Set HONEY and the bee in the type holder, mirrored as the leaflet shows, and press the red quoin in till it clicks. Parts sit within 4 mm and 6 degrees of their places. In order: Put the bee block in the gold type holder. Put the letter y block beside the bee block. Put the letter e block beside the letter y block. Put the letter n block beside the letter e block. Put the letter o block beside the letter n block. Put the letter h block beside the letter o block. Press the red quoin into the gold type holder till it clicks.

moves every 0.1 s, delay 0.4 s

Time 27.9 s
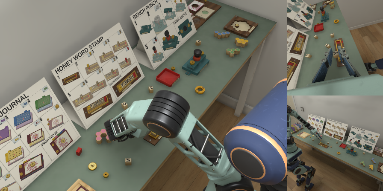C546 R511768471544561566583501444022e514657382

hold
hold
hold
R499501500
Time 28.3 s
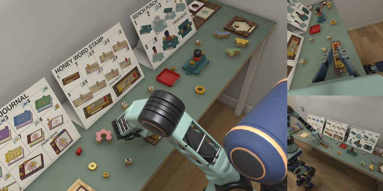C546 R516772473547560565581500442022e511659384

R499503500
R499505499
R499506499
R499505499
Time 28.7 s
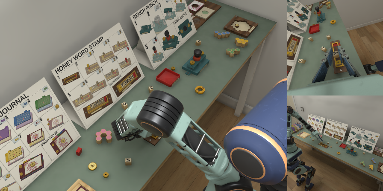C546 R516773473547561564581500442022e511659384

R498505499499500501500
R498505499
R499505499
R499506499
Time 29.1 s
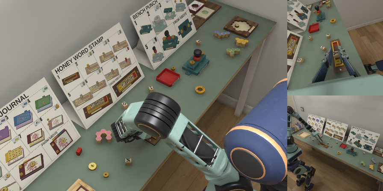C546 R516775473547560565581500442022e509661384

R500506498
R500506499
R499505499
R499505500
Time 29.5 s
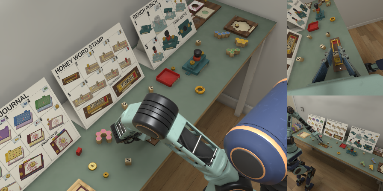C546 R515777472546561564581500441022e508662384

R500506500
R500506500
R500505500
R500505500
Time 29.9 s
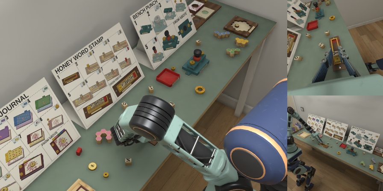C546 R515780472546561564581500441022e506664384

R500506500
R500506500
R500504500
R500500500
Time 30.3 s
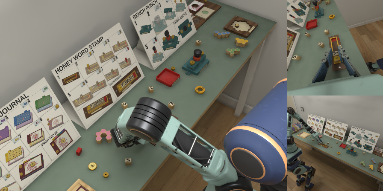C546 R515782472546561564581500441022e504665384

hold
hold
hold
hold
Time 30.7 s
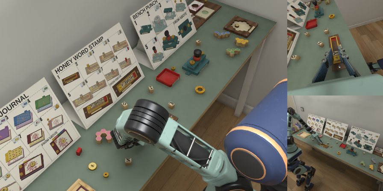C546 R515783472546561564581500441022e502667384

hold
R500500500500500500517
hold
hold
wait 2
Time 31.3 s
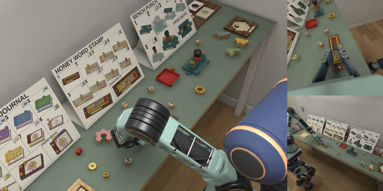C546 R515783472546561564581500442022e503666384

hold
R500498500
R500492500
R501484502
R502474506500501500500
R505472514499502500500
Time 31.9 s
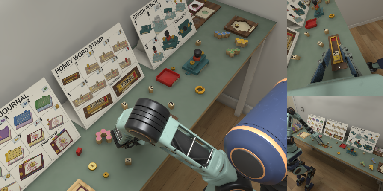C546 R515783472546561564581500442040e503666384

R508480524498504501500
R510490533498506502500
R511496539499507502500
R511499537499506502500
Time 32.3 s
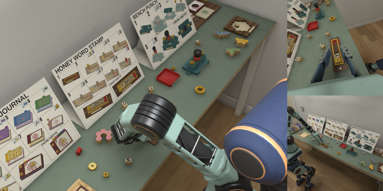C546 R515776473546561564581500441040e508661385

R510500531499505502500
R507500523499503501500
R504500515499502501500
R502500508
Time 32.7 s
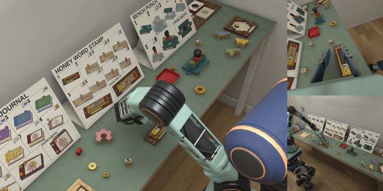C546 R519771486550564558576500435040e512660394

R501500503
hold
hold
R502503503
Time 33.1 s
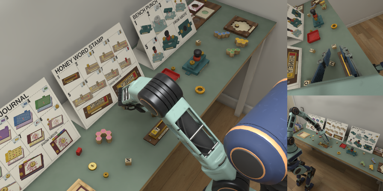C546 R522771497552567553572500430040e512662403

R504507507
R507513513500501500500
R511518517
R514520519
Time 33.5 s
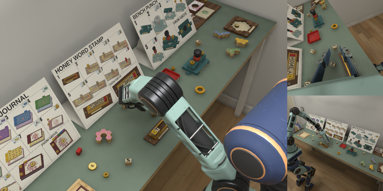C546 R522771498552567553572500430040e512662403

R515520517
R513517514
R510513511
R507508507
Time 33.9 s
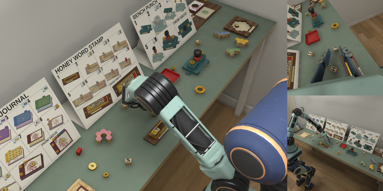C546 R526777504553567553571500429040e509666408

R504505504
hold
hold
hold
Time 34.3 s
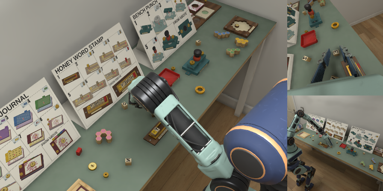C546 R532784510553567553571500429040e506672414

R500500500500501500473
hold
hold
hold
hold
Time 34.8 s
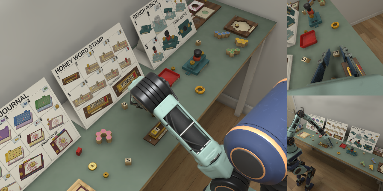C546 R532785510552567553571500430040e506673415

hold
R500499500
R500494500
R500487498
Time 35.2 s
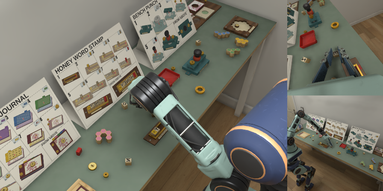C546 R532785510553567552570500429023e506673415

R498476493500499500500
R495469486500498500500
R490474475500496500500e511478472
R486483466500495499500
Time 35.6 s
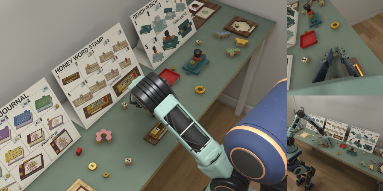C546 R532784510553567552570500429022e506673415

R481491457500495499500
R480498452500494499500
R482501455500494499500
R485502462499495500500
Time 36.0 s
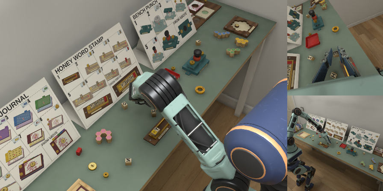C546 R530773504550567554573501432022e512663407

R490509475499497500500
R494516487
R496517495
R499512498
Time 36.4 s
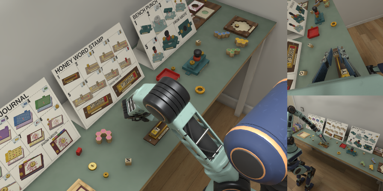C546 R522771485545566560579501439022e515657392

R501505500
hold
R500500500
hold
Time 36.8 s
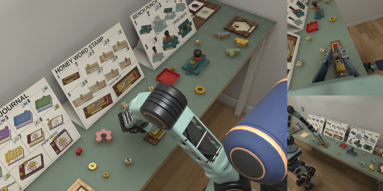C546 R519776477544566561581500441022e512659389

hold
R499502499
R497503498
R497504497
R497504496499500500500
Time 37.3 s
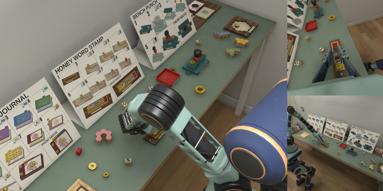C546 R519777477544567560581500441022e512659389

R498504497
R499505499
R499506500
R499506500
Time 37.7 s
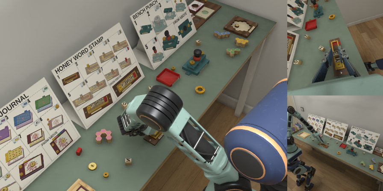C546 R518779476544567560581500441022e511660389

R500505500
R500505500
R500506500
R500506500
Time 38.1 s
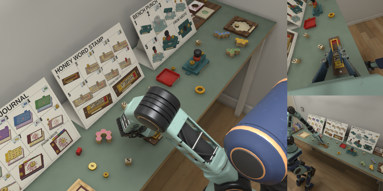C546 R517781476544567560581499441022e509661389

R500500500
hold
hold
hold
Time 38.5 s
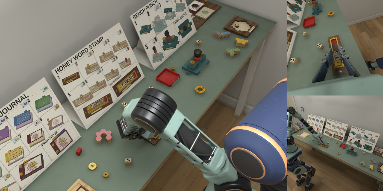C546 R517783476544567560581499441022e507663389

hold
hold
R500500500500500500517
hold
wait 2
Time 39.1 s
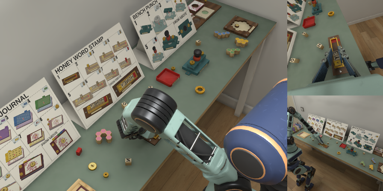C546 R517783476544567560581500441022e507663389

hold
R500497500
R500491500
R499482497500499500500
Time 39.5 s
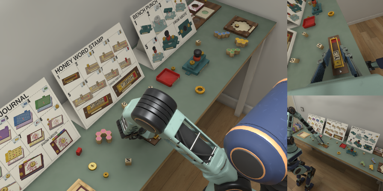C546 R517783476544567560581500441039e507663389

R497473493500497500500
R492474485500495500500
R487482476500493499500
R480492467500490499500
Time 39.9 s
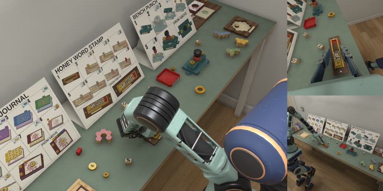C546 R517780476544567560581500442039e509662389

R474498458500487500500
R471500452500485500500
R468501447500484500500
R469501448500484500500
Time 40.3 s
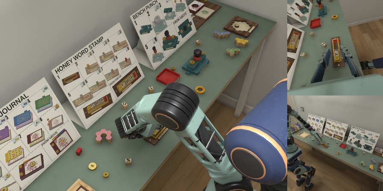C546 R513771467538567564586499449039e519653384

R470501448500484500500
R476500451500485500500
R482500455499486500500
R488501462499488500500
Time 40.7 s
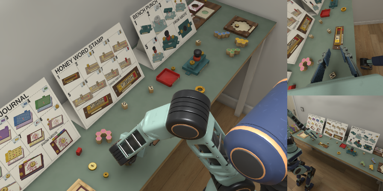C546 R500771446522567571596500471039e526650375

R492501470499490500500
R495501479499493500500
R498500486500496500500
R499500493500498500500
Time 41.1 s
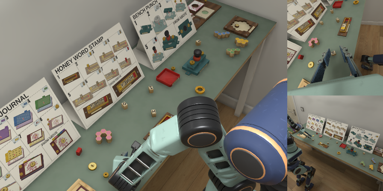C546 R490771425505567574600500493039e531648368

hold
hold
hold
R499503503
